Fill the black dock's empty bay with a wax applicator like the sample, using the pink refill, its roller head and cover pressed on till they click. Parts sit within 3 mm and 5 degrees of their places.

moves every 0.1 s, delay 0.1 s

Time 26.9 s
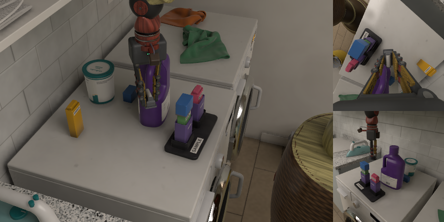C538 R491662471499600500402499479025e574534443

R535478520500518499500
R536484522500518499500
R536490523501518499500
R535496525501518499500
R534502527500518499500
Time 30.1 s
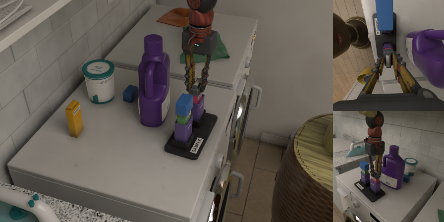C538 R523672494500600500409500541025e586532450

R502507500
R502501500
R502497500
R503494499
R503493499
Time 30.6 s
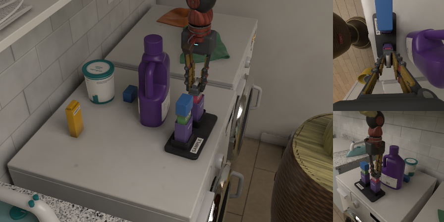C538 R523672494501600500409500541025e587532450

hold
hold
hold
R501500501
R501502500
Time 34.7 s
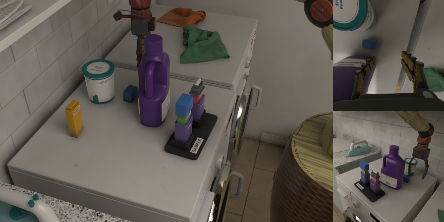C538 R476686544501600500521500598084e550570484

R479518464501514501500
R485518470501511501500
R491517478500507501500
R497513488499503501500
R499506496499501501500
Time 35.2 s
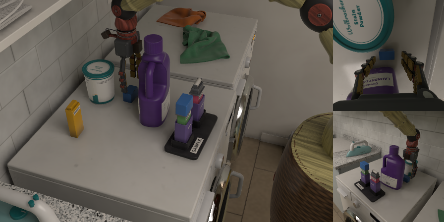C538 R468696530500600500539500592084e544573479

R501501500
R502499500500500500500
hold
hold
hold
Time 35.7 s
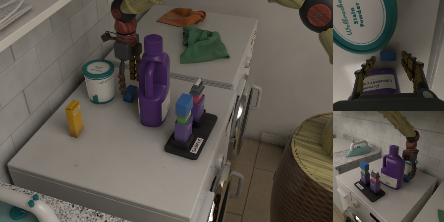C538 R468697530500600500539500592084e544573479

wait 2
R501507500500500501480
R501515500
R502518500500501500500
R501514500
R501507499
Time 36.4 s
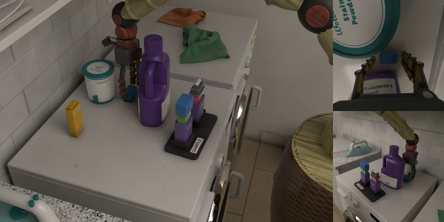C538 R468703530500600500540500592083e542577480

R502501499
hold
R502498500500500500476
hold
hold
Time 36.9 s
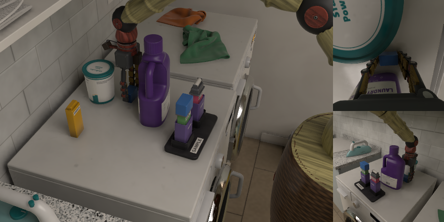C538 R468705530500600500540500592058e542578480

hold
hold
hold
hold
hold
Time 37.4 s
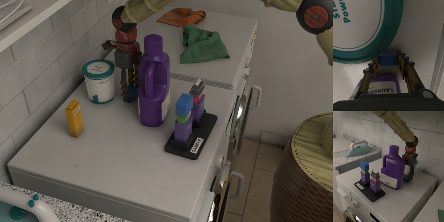C538 R468704530500600500540500592054e542578480

R502495502
R503491505
R505482512
R509475520
R514470529
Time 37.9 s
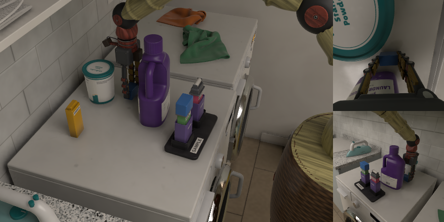C538 R469700533500600500540500592054e544575482

R521468534500499500500
R528468534
R535469529500499500500
R541470519
R545470509
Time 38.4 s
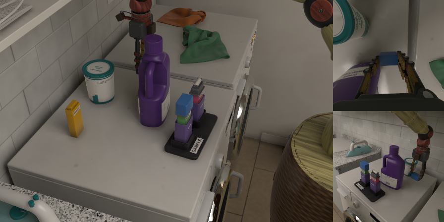C538 R483684550499600500538500592054e556565486

R547472498500499499500
R547473490
R545475481
R542476473
R537477466
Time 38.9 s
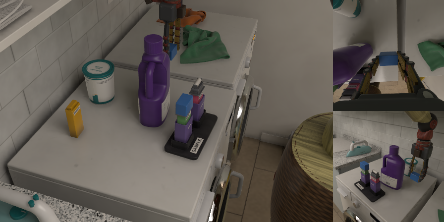C538 R508670546499600501537500593054e574546477

R532478460
R526481454
R521483450
R515484448499501499500
R511486446
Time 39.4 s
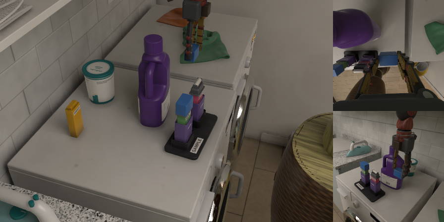C538 R523659523499600501538499593054e588532458

R509490446499501500500
R506493448499501500500
R504498456498501499500
R502502466498501499500
R501504480
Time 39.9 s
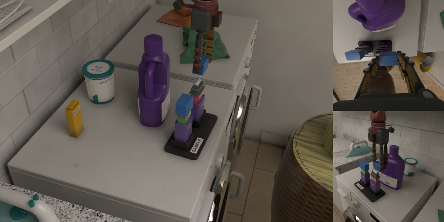C538 R526656497500600501540499592054e596527444

R501504490
Re496497502
R501499499
hold
hold
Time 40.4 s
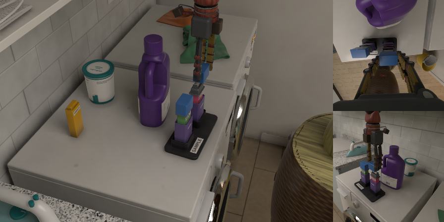C538 R526658493500600500540500592054e596527444

hold
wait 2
R497503502500501501500
R494507504
R496508503500501500500
R499508501
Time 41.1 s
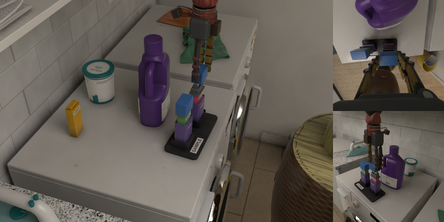C538 R524660493500600499541501591054e593528446

R501509500
R502511500
R502514500
R501516500
R501514500
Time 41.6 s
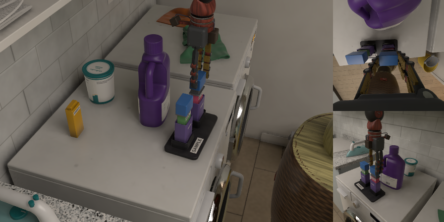C538 R524667494500600500541500591054e589530448

R501510500
R502511500
R502514500
R502515499
hold
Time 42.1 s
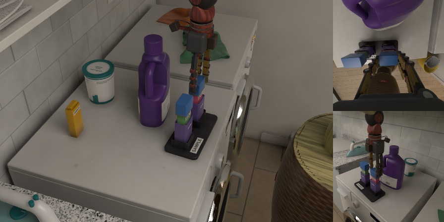C538 R523670494499600500541500591055e588531449

hold
R503514499
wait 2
R503508499
R503503499
R503498499
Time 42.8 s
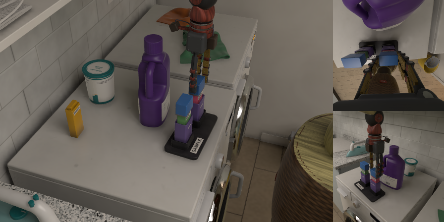C538 R523669494500600500541500591054e588531449

R503494499
R503493499
hold
hold
R502498500
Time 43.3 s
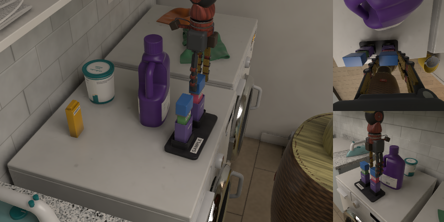C538 R524668494500600500541500591054e590530448

hold
R502499500
R502501500
R502502500
R501502500
R501501500500500500519
